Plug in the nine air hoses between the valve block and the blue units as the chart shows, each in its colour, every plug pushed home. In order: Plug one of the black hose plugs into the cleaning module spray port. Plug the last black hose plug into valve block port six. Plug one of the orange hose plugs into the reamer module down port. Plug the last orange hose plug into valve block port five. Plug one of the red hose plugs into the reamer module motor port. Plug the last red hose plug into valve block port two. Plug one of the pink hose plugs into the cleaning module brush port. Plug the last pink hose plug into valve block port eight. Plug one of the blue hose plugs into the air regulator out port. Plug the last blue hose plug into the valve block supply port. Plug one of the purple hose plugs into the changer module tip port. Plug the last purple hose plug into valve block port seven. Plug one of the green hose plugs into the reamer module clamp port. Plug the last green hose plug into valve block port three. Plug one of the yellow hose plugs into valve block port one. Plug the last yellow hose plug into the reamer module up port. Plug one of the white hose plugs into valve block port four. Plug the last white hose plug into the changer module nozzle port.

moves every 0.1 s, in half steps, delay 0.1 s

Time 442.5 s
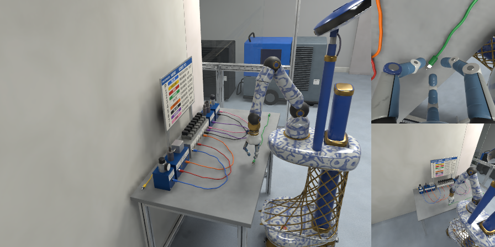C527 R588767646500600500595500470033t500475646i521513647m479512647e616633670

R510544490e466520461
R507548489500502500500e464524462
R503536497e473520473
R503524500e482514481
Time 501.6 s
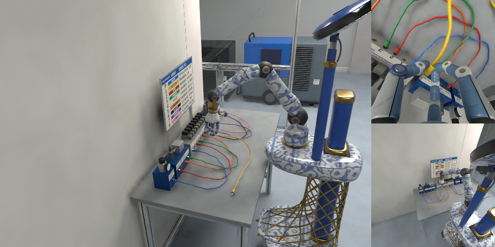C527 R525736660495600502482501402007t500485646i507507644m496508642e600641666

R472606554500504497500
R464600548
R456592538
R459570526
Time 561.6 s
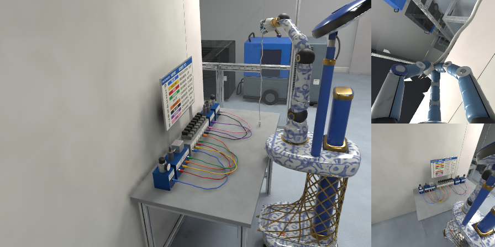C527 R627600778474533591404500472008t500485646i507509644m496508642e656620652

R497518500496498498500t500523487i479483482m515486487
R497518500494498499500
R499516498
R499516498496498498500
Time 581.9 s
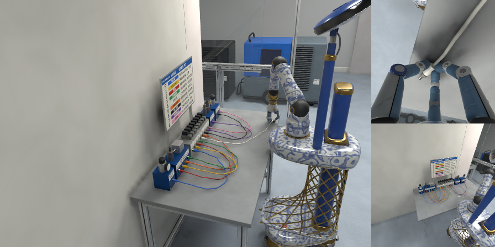C527 R652778779500600500413500549007t500484646i507508644m495508642e645650731

R485452507500486500500
R475436510502474499500
R468434511500466500500e488472466
R456438513500464500500t500525485i477483480m519484484
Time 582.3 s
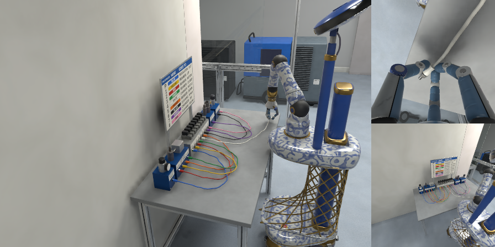C527 R648767780500600501407500537007t500484646i507508644m495508642e643644725

R446446513500464500500t500528482i474481476m522482480
R437456515500464500500t500527483i474481477m521483481
R432466514500464500500t500523487i480485483m515486487
R426474514500464500500
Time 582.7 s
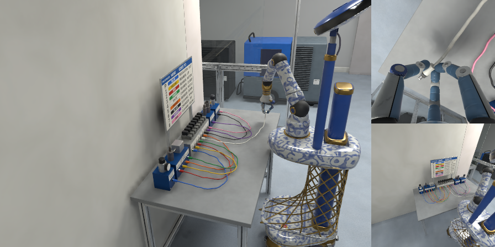C527 R636757783500600501401500511007t500484646i507508644m496508642e640641721

R425480512500464500500
R423486514500464500500
R423490514501464502500
R422494512501464502500
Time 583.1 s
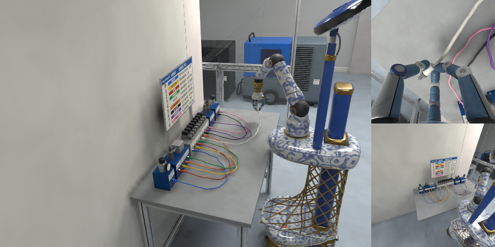C527 R620753786501600501401501484007t500484646i507508644m496508642e635644721

R421494510501464502500
R421496508501464502500
R421498505501464502500
R422500502501464502500
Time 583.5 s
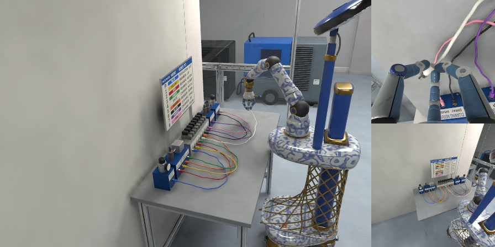C527 R603752788500600502409500459007t500484646i507508644m496508642e630648723

R419500499501464502500
R422502494501464502500
R425504487501464502500
R424506479501462502500
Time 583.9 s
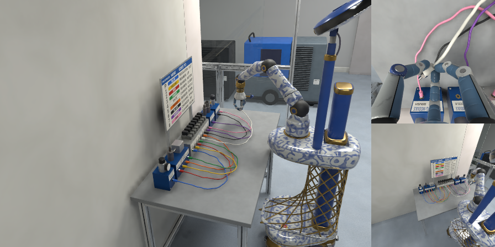C527 R587752787499600502423500436007t500484646i507508644m496508642e624653724

R426510473501464502500
R431514466501464502500
R434518461501464502500
R434524461501464502500
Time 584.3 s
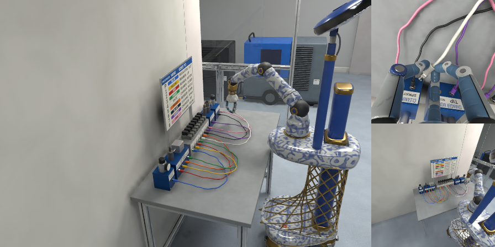C527 R571754781498600502443501418007t500484646i507508644m496508642e618657723

R437530467501464502500
R440538480500464503500
R444544491500466503500
R454542501500472503500t500524486i478484481m517485485
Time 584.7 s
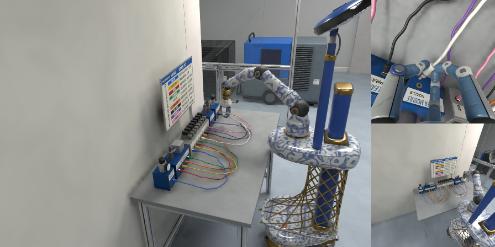C527 R558761775497600502467501406007t500484646i507508644m496508642e612665724

R469534507501478502500t500527484i475482478m520483482
R485518507501488502500t500530481i472480474m523482478
Rt500529482i473481475m522482479
R500500500t500523487i479484483m516485486
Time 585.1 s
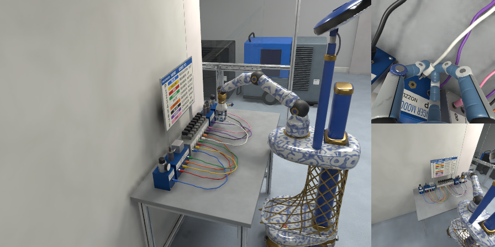C527 R552767776496600502480501402007t500485646i507508644m496508642e609671726

Rm515486487
R498498501
R488498507501500502500
R478498511501498504500
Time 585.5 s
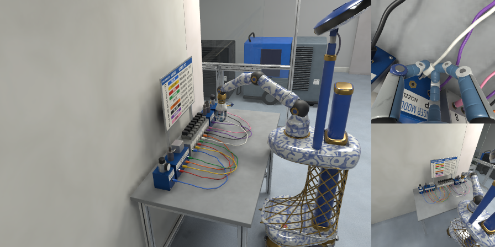C527 R552767777496600502480501402007t500485646i507508644m496508642e609672726

R478498511
R484498508
R487500506
R488500504
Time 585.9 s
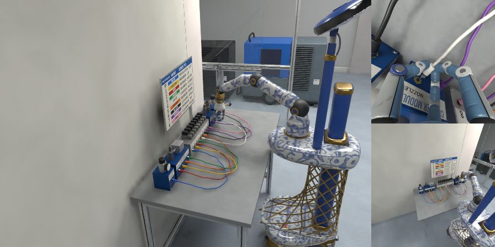C527 R547767779494600502481501402007t500485646i507508644m496508642e607676727

R491502502504500507500
R494500499506500513500
R497498500504500512500
Rt500526485i476482479m519484483
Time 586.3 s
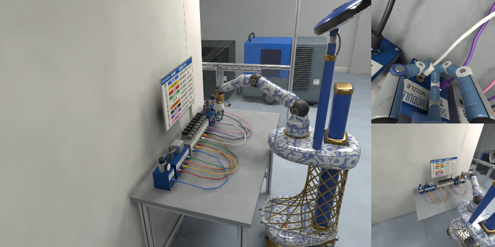C527 R546767779489599504480502402007t500485646i507508644m496508642e609673727

Rt500528482i473481475m522482479
Rt500531479i470479471m524480475
R497498500501500502500
R499496498504502512500
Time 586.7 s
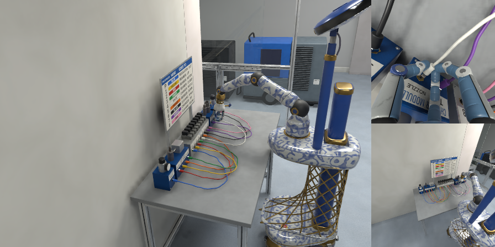C527 R546767779488599505480502402007t500485646i507508644m496508642e609672727

R499494498509502524500m524480476
R500492497510502528500
R500494500511500527500
R498494501510500525500
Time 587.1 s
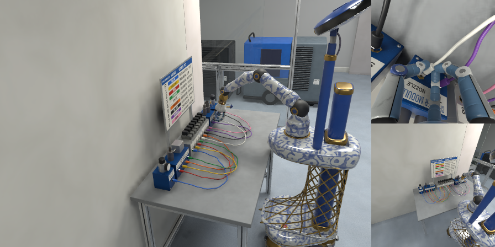C527 R546767779473596511478505402007t500485646i506508643m496508642e616664727

R497494500508500522500
R493494504502500506500e497496497
R488494507496500488500e470514488
R481494508496500488500
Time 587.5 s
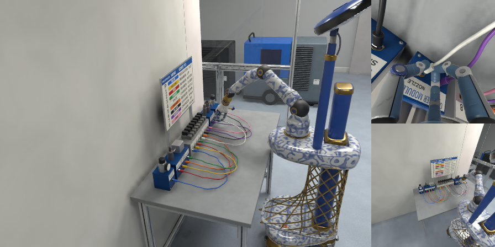C527 R545767779466593514478506403007t500485646i506508643m496508642e617663727

R481496508
R478496508
R476496509
R477496506501500502500
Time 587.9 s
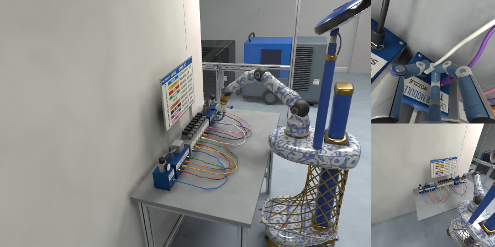C527 R544767780470595512478505403007t500485646i507508643m497508642e614666727

hold
R490496500
R499496498
R502496496
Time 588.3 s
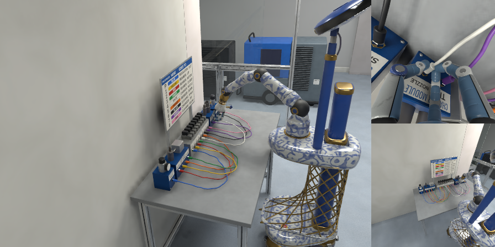C527 R544767780471595512478505403007t500485646i507507644m497508642e614665727

R505496496
hold
hold
R502498499
hold
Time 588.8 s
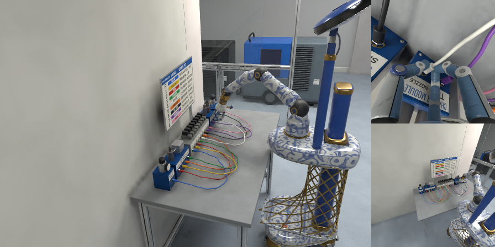C527 R544767780470595512478505403006t500485646i506507643m496508642e615664727

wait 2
R502498499i471480472m525481475
Rt500526484i477483479m520485481
Rt500511494i492492494m505493495
Rt500498500i508501502m490502503
Rt500495500i512503503m487504504
R503498500t500496500i513503503m488503504
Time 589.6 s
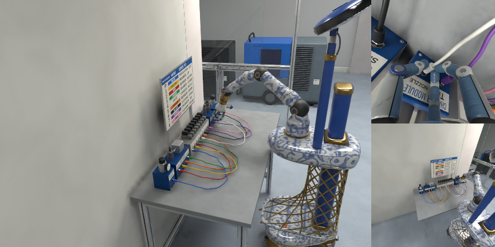C527 R544766780470595512478505403014t500481646i510508644m489509644e615664727

Rt500497500i513503503
Rt500499500i509502502m495500501
Ri504501501m496500501
Rt500501500i498500500m496499501
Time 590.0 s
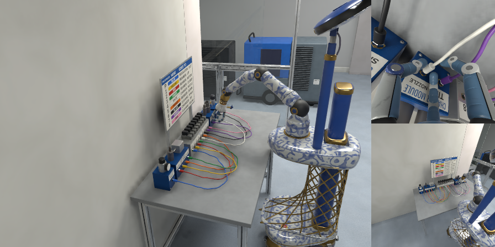C527 R545767780469594512478505403028t500479646i522511647m483511646e615664727

Ri496499499
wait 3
Ri499500500
Rm497499500
hold
hold
R511480494500502497500t500495500i504502500m492502500
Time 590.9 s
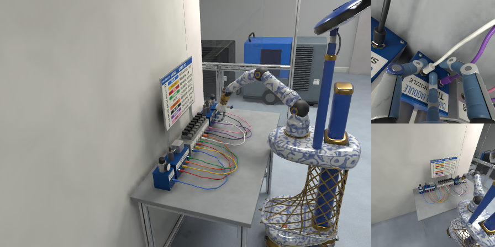C527 R545767780469594512478506403025t500480646i518511647m482510646e615664727

R524460488499504496500t500489500i509505500m486505500
R539442476496506493500t500489500i510506500m489506500
R550432467494508489500i507504500m495505500
R554428456493508485500m500502500
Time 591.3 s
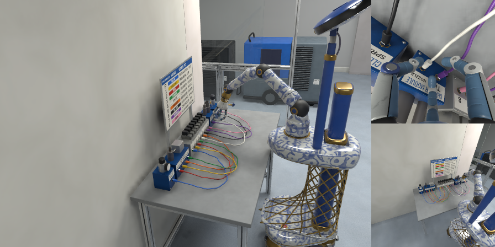C527 R551757776473596512475505403047t500469646i526515647m471515647e620653721

R554432449493508485500
R554434443493508485500m501500500
R553438439493508485500
R552440437491508486500
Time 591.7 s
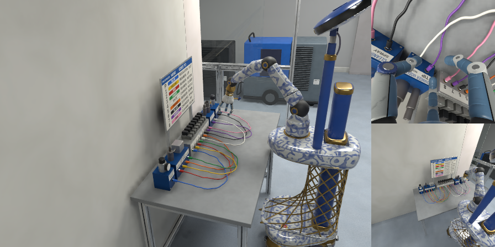C527 R562743765482598510470504405049t500468646i528516647m471516647e626640710

R552440437490508485500
R553440436490508485500
R552440434491508486500
R548444438491508486500
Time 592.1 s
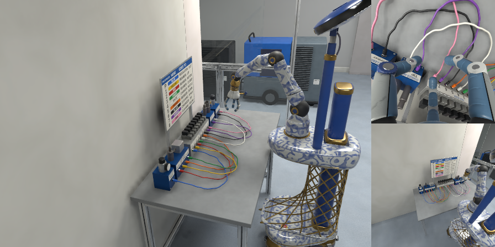C527 R573731751491599505464502407049t500468646i528516647m472516647e634630699

R544450446491506486500
R534460457494504489500
R524472470494504492500
R513486484
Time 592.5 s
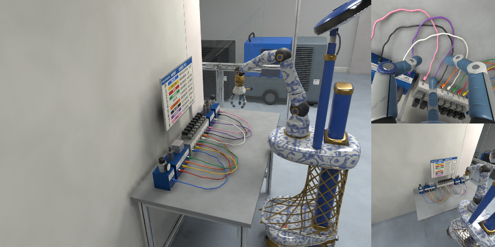C527 R582721741498600502460501408049t500468646i528516647m472516647e640626691

hold
hold
hold
hold
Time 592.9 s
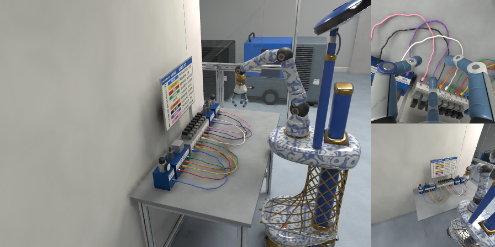C527 R583720740500600500460500408049t500468646i528516647m472516647e640626691

hold
hold
hold
hold
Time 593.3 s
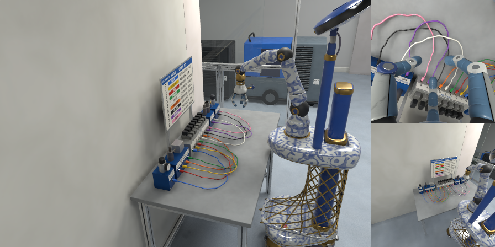C527 R583720740500600500460500408049t500468646i528516647m472516647e640626691

hold
hold
hold
hold
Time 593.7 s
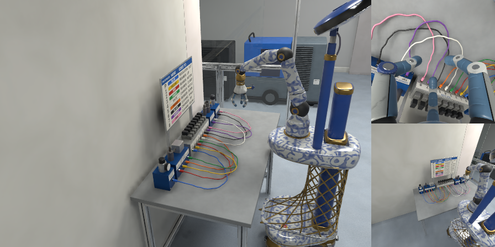C527 R583720740500600500460500408049t500468646i528516647m472516647e640626691

done
